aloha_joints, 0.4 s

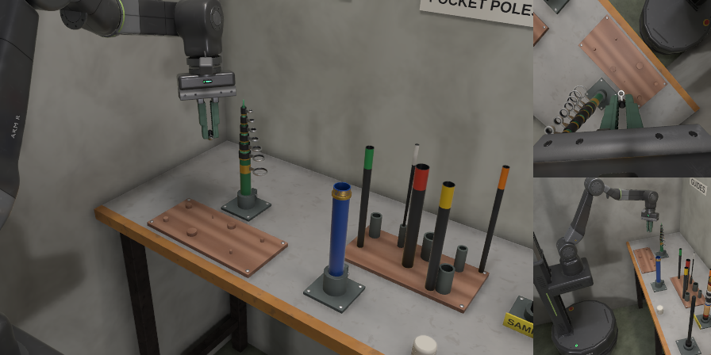R joints -7 44 61 -7 84 -37, 631 -21 215, -14 -14 -98, -71 70 1, 10. Torso joints 423. Camera -179 -658 691, 74 46 -49, 52 -85 0
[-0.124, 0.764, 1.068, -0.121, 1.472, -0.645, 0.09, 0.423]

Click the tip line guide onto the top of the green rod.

[-0.120, 0.781, 0.875, -0.206, 1.582, -1.138, 0.00, 0.423]
